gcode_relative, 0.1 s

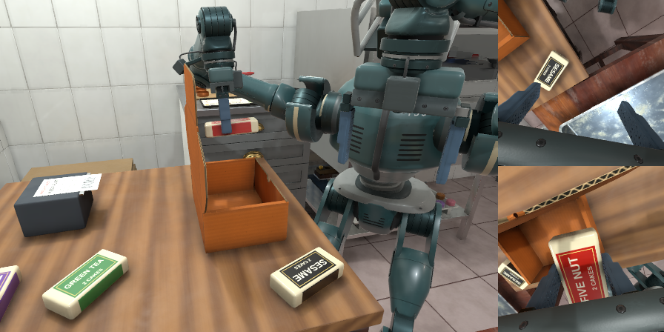R 340 -297 176, 8 16 -98, -80 -58 -16, 56. L 477 55 217, 0 0 -100, 0 100 0, 110. Base. Camera 904 88 385, -79 -46 -41, -50 86 0

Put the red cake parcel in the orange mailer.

T1 G91 G1 X13.3 Y7.4 Z-15.1 A-2.9 B0.9 C2.5 S53.0
